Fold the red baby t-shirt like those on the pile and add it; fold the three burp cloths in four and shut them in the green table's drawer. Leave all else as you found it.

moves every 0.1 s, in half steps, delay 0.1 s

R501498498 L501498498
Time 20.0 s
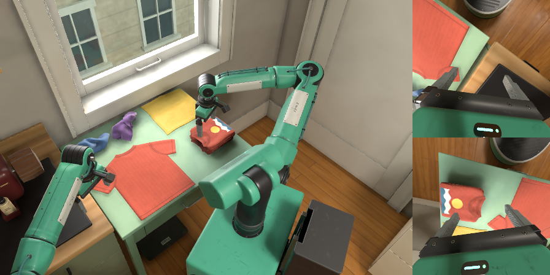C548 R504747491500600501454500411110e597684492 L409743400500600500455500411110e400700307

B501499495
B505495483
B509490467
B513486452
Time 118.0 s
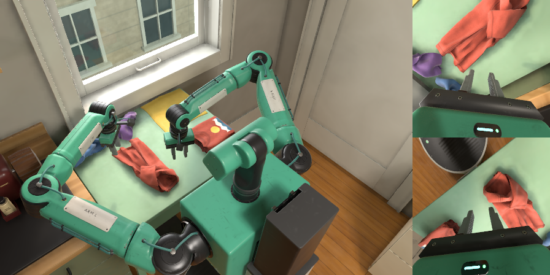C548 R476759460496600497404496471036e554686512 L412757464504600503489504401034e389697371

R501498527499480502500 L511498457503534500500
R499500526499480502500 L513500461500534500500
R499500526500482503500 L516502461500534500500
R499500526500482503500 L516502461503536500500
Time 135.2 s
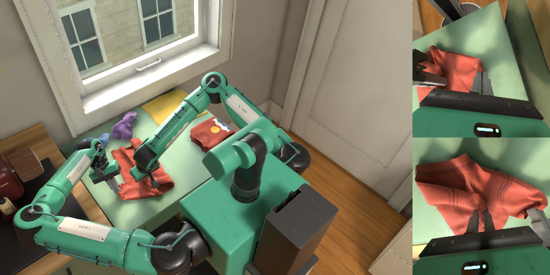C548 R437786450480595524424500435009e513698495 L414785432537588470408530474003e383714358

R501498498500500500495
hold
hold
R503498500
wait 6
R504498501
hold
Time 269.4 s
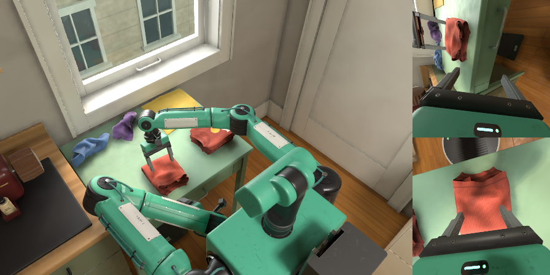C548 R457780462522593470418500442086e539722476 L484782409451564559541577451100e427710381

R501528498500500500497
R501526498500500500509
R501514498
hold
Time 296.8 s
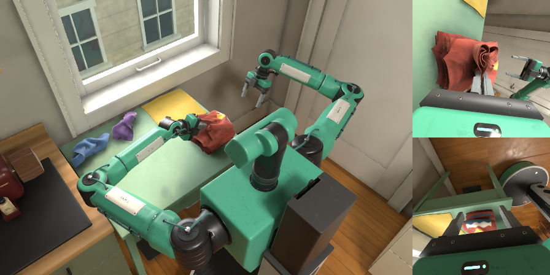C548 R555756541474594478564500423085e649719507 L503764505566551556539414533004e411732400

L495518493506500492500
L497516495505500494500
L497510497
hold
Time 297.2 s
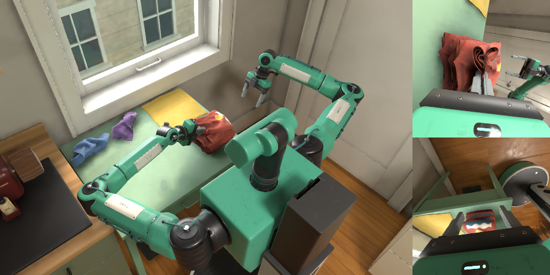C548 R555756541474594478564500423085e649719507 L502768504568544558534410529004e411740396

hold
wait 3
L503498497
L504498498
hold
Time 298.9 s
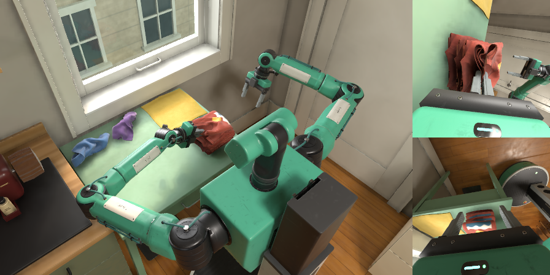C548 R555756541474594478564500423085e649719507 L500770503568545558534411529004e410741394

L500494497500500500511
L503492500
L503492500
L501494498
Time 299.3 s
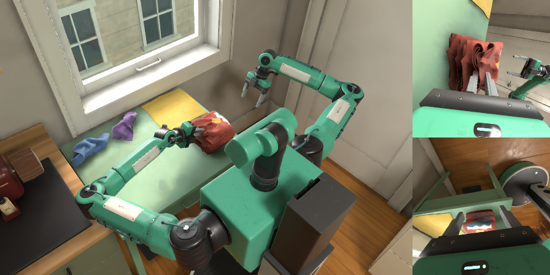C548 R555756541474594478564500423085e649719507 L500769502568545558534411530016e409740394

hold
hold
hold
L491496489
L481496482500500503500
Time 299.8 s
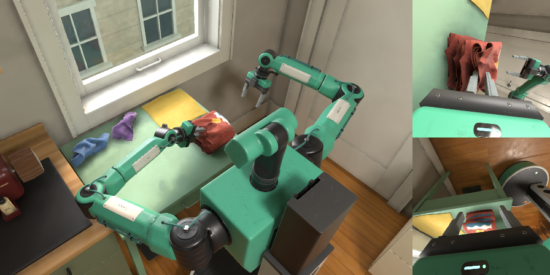C548 R555756541474594478564500423085e649719507 L500769503568545558534411530016e409740394

L478494479
L481492479497500503500
R497496495 L478494479
R489496491 L478494479497500503500
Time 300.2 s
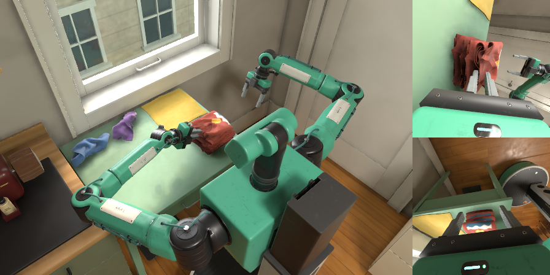C548 R555756541474594478564500423085e649719507 L496768499567547557536412530016e407738390

R479492485501500498500 L478494476496502505500e489480485
R473490480503500497500 L477492478495500506503e489478485
R462488474503500497500 L478490479494500508500e489478485
R453486469503500497500 L478492476492500509504
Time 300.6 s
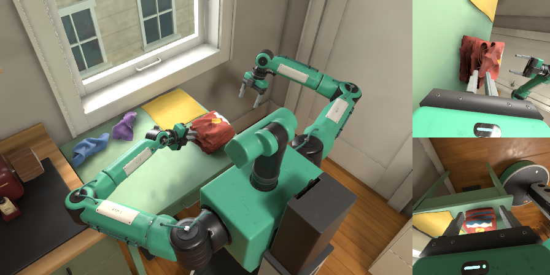C548 R551755538475594479564500423085e647719509 L491767495566551556539414533020e404735386

R446484465503500497500 L477490478490500512500
R438484459504500495500 L477488478487500515503
R431482455504500495500 L477486478486500517500
R426478451504500495500 L476488475485500518504
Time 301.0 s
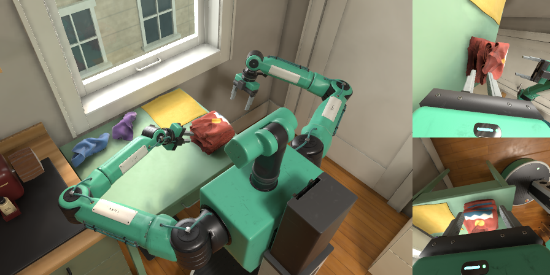C548 R540752531477596481564500423085e638720514 L486765490561561552546420539027e402727384

R419476448505500494500e422494537 L476488475482500521500
R420478446505500494500 L477486478482500521500
R450486466 L486490486488500514500
R483494486
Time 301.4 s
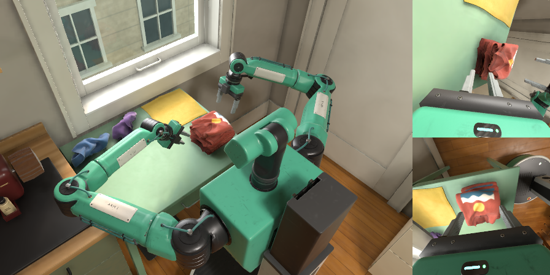C548 R523748521482597484564500423085e622719521 L481762486551575543557433548031e401717385

hold
hold
hold
hold
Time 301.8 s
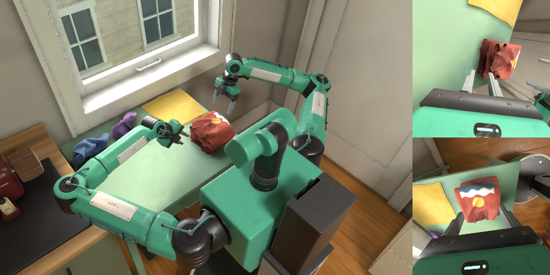C548 R521747519482597484564500423085e620719522 L480762485549577542558436550031e402715385

R498498499
L500500497
hold
hold
hold
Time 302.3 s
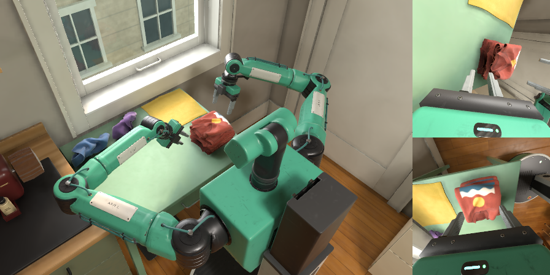C548 R520747519482597484564500423085e620719522 L480762485549577542558436550031e402715385

R475510487501498496495 L497498495501502498500
R451520477502498491490 L492498491503502497500
R439524473503500490500 L486498488504500495500
R445524475502500491495 L487498487504500495500
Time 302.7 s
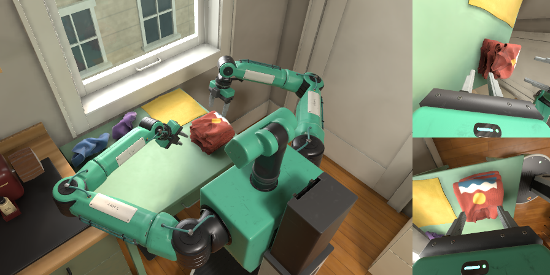C548 R514750517486598485565498424075e613720524 L479762485550575542558434549031e401716383

R455524476501500496500 L491498489503500497500
R461526478501500498500 L492498491503500497500
R464530478501500498500 L492498488503500497500
R465532476 L489498488504500495500
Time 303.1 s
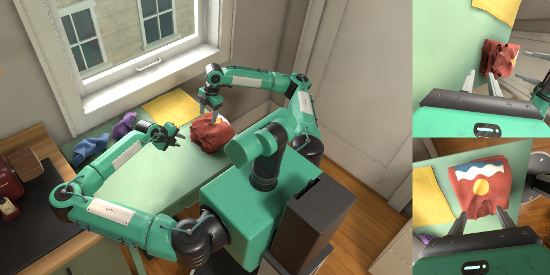C548 R504756512489598486565496424070e601722526 L477762483552573544556432547031e399718380

R470530480e470512501 L491498489504500495500
R479532485500500500497e479510501 L492498491503500497500
R488532490500500500497 L495498493
R497532495
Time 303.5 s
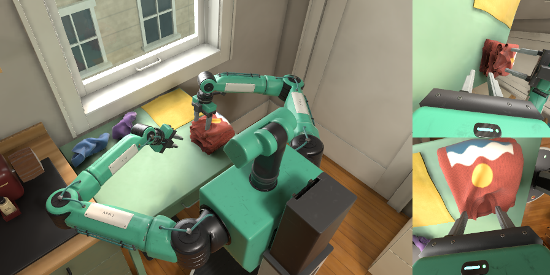C548 R498764508490598485565495424067e595724526 L474762481554571546554429546031e398720375

R500530497
R501530496500500500508
R502518494
R504504493500500500513
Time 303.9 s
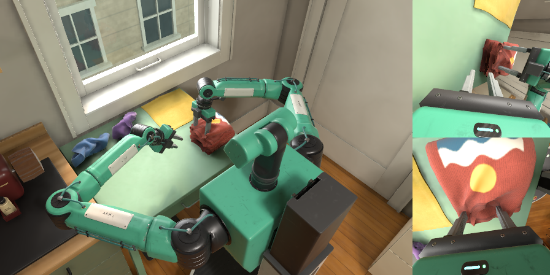C548 R497771508490598486565495424075e594728526 L474762481554571545554429546031e398720375

R505500491
R505500488500500500507
R505500488
R506500490500500500507
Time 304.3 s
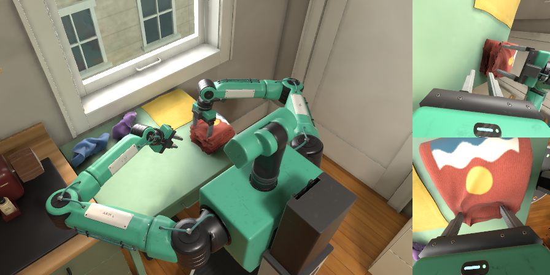C548 R498771506490598486564496424089e595728526 L474762481554571545554429546031e398720375

R506500490
R505502491
R504504493504500501500
R501504496510500501500
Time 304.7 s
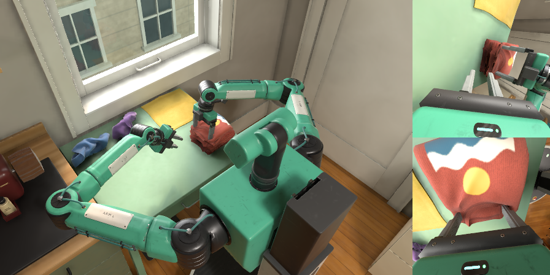C548 R499771505490599487564496424096e596728526 L474762481554571545554429546031e398720375

R503496497508500499500
R504482498
R506466502
R509454505
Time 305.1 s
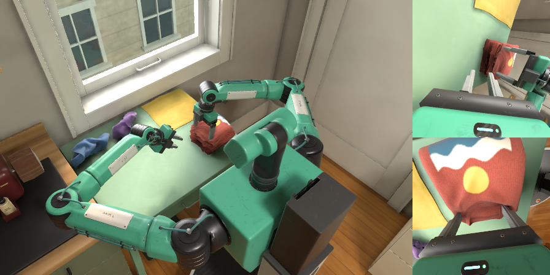C548 R500769505490599491564500423096e596727526 L474762481554571545554429546031e398720375

R512452507
R514458509500500500497
R518466515e516482500
R529476522500500500495e525486498
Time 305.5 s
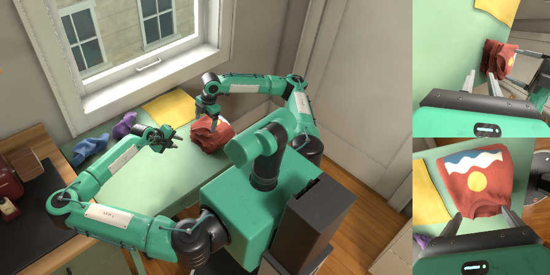C548 R502760507489599491564500423093e597723526 L474762481554571545554429546031e398720375

R540482530e542490496
R543484533
R529490522
hold
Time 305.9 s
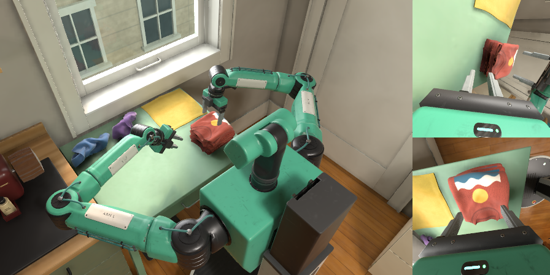C548 R510756513489599491564500423090e606721525 L475762481554571545554429546031e398721375

R500498500
hold
hold
hold
hold
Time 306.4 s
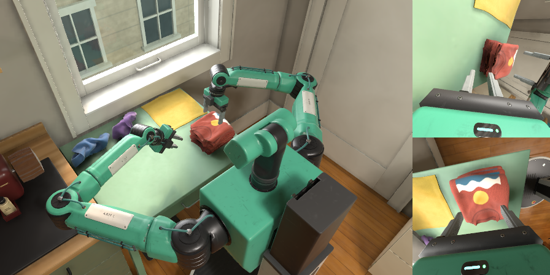C548 R510756514489599491564500423090e607721525 L475762481554571545554429546031e398721375

L503498497
hold
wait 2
R503528500501500498503
R504558501503500497506
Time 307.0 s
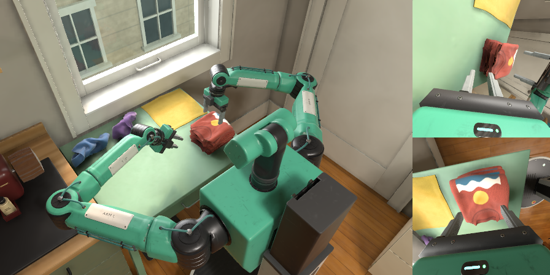C548 R510756514489599491564500423090e607721525 L475762481554571545554429546031e398721375

R504564501503500497500
R504550501504500498504
R504534498
R503520497501500498500
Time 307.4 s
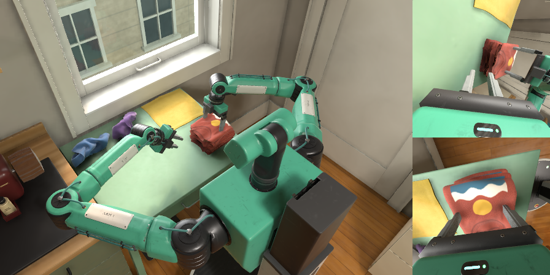C548 R511768515491599493564500423100e608725525 L475762481554571545554429546031e398721375

R501508498
R500500500
R503484503
R507466504
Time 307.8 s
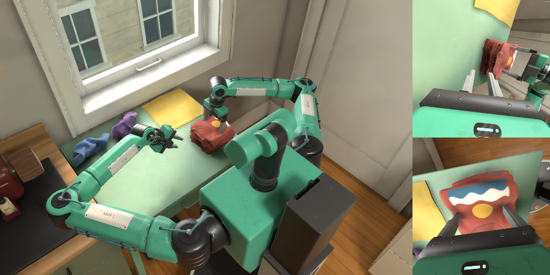C548 R511771515492599493564500423100e608726525 L475762480554571545554429546031e398721375

R514454509
R518454513
R524470518e524484496
R530490523
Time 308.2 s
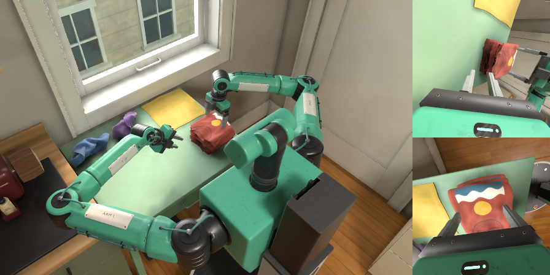C548 R514763517492599493564500423100e610723525 L475762481554571545554429546031e398721375

R530498523
R524500518
R515508510
R506518502
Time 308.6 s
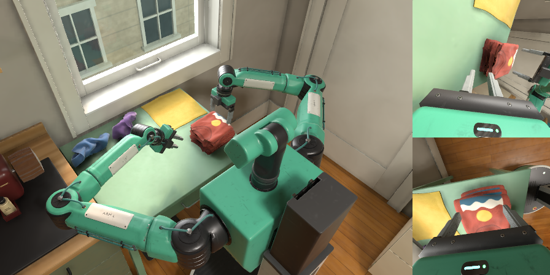C548 R520762522492599493564500423100e616722523 L475762481554571545554429546031e398720375

R502530501
R500536500
R501532498
R501522498
